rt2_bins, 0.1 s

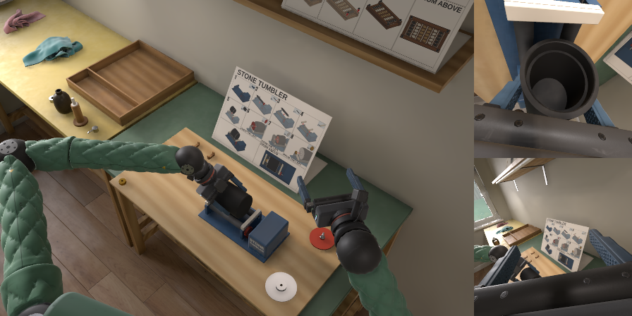R 660 -141 447, 75 66 -7, 66 -75 2, 110. L 705 140 117, 22 -60 -77, 92 -14 37, 82. Base. Camera -13 -311 1248, 57 35 -74, 52 -86 0

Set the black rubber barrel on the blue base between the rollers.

0 128 128 128 128 128 128 0 128 128 126 128 128 128 72 128 128 128
